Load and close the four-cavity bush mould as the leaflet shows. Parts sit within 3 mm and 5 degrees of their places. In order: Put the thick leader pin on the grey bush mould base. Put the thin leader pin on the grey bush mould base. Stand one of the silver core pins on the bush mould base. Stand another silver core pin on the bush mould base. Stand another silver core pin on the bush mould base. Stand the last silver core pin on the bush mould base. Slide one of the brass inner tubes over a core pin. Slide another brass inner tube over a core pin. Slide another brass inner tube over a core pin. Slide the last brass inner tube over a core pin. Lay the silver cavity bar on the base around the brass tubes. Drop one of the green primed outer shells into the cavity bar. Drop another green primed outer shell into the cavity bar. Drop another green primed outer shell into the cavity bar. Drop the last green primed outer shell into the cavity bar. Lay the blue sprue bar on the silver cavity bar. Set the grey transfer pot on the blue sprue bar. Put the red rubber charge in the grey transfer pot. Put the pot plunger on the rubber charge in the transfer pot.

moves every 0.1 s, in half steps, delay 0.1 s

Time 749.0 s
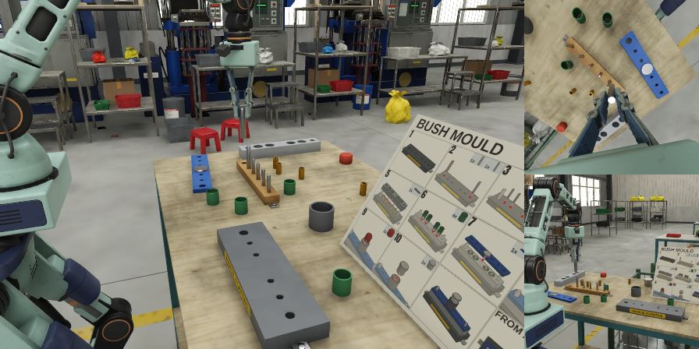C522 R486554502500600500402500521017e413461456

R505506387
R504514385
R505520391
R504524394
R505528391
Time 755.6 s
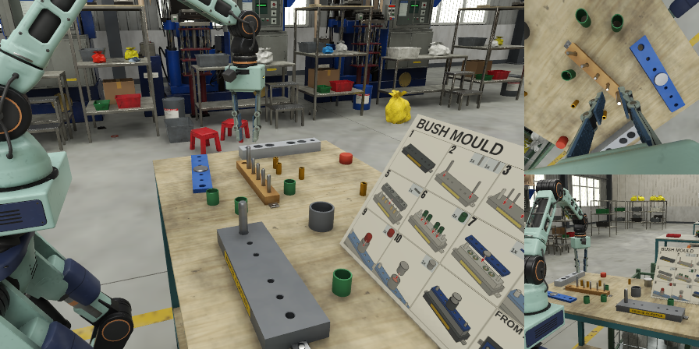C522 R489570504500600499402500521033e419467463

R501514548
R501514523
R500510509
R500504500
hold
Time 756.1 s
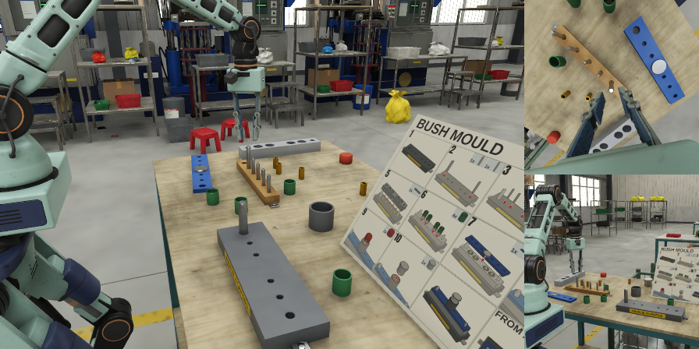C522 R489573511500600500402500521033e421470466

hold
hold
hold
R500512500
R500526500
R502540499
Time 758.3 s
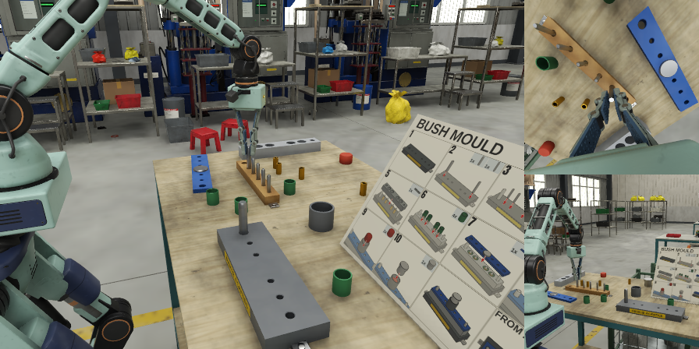C522 R490584510500600500402500521012e423473468

R499428494
R501414482
R506410458
R508420433
R513440409
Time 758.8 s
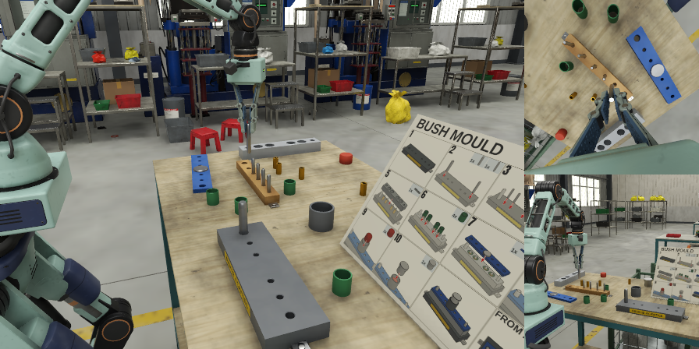C522 R490562502501600500402500521012e417465460

R513462400
R514480393
R514492391
R515502389
R514506391
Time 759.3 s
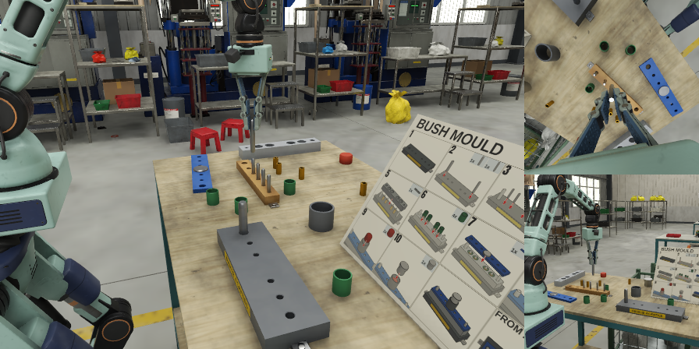C522 R494557473500600501402500521012e414459448

R515508389
R514510387
R514510391
R515510391497500499500
R516510388
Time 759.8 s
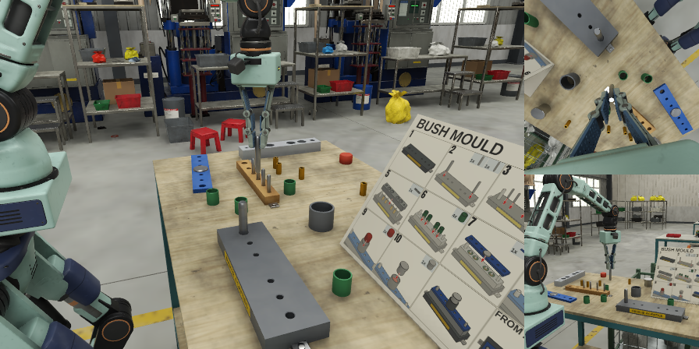C522 R497560443500600500402500521012e415458438

R515510389e515508474
R515508389e517510473
R513508390
R514510391
R515510389
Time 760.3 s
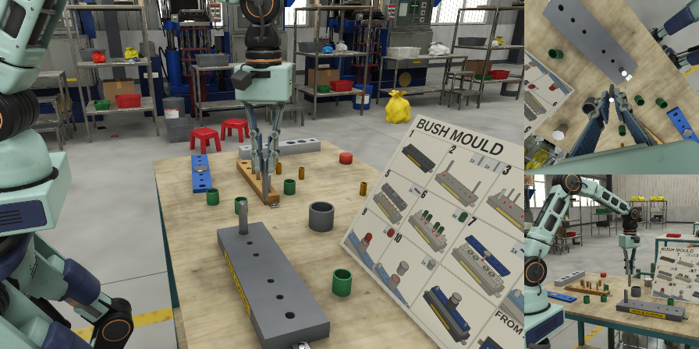C522 R501562414500600500402500521012e420461429

R515510389
R513508390
R514508391
R515510389
R514512387
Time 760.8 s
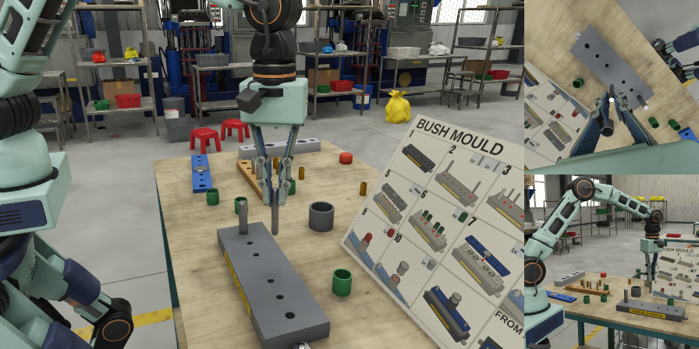C522 R505565384500600501402500521012e428468417

R514514391
R512522399
R513532409
R510538437
R505538463
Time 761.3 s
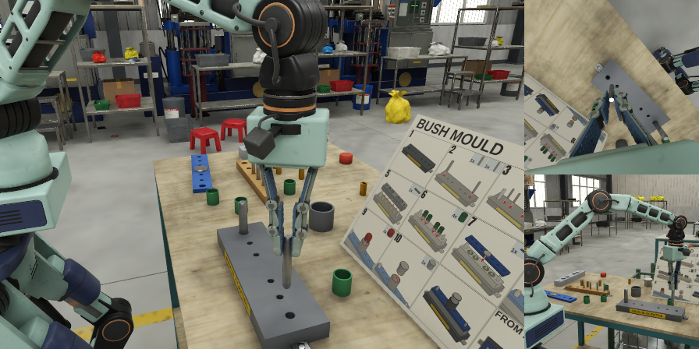C522 R508572359500600501402500521012e435480403

R503526486
R501514497
hold
hold
hold
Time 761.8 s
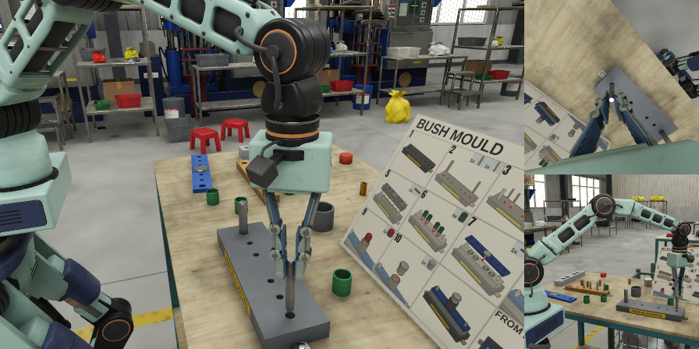C522 R508576357500600500402500521012e436482402

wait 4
R499508503
R498518505
R500522504
R501520502
R500522500
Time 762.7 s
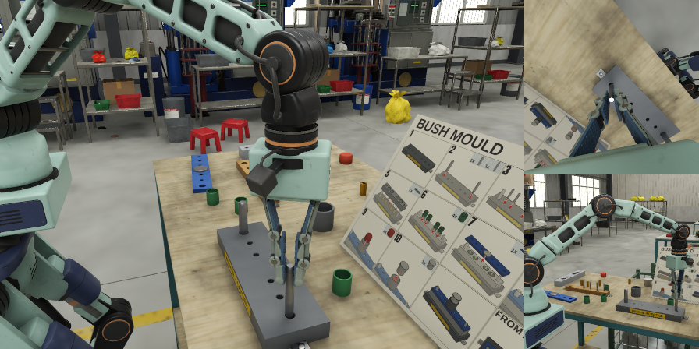C522 R508580357500600500402500521012e436483402

R499522503
R500516500
R500508500
hold
hold
R500506500501500502511
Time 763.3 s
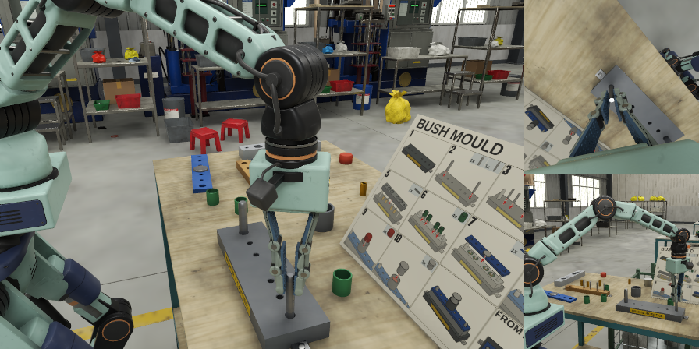C522 R508583357501600500402500521012e437484401

hold
R500504500500500500500
hold
hold
hold
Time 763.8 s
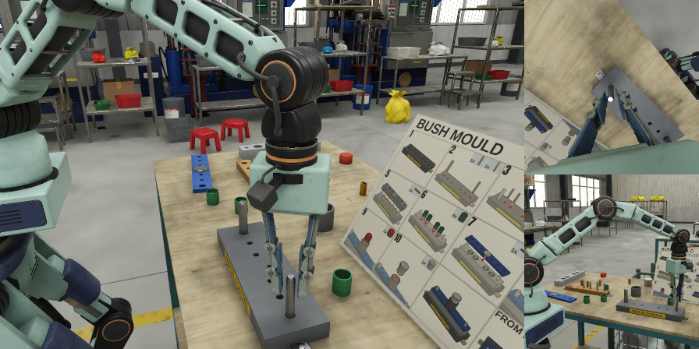C522 R508584357500600500402500521023e437484401

hold
hold
hold
hold
hold
